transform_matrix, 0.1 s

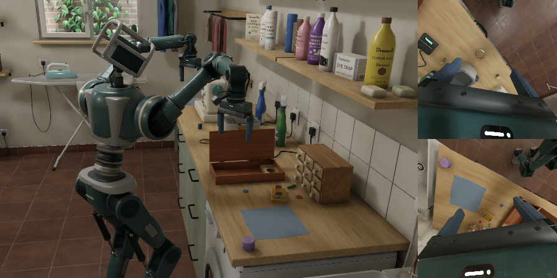R 77 -588 312, 0 0 -100, 0 100 0, 110. L 481 17 349, 0 0 -100, 0 100 0, 110. Base. Camera -971 -1390 774, 71 62 -34, 66 -75 2
right matrix: -1.000 0.000 -0.003 0.077 0.000 1.000 0.000 -0.588 0.003 0.000 -1.000 0.312; gripper: 0.110
left matrix: -1.000 -0.002 -0.001 0.481 -0.002 1.000 -0.003 0.017 0.001 -0.003 -1.000 0.349; gripper: 0.110
base: 0.000 0.000 0.000

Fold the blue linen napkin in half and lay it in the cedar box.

right matrix: -1.000 0.000 0.000 0.076 0.000 1.000 0.000 -0.589 0.000 0.000 -1.000 0.311
left matrix: -1.000 -0.001 0.000 0.480 -0.001 1.000 0.000 0.016 0.000 0.000 -1.000 0.350
base: 0.003 0.001 0.021
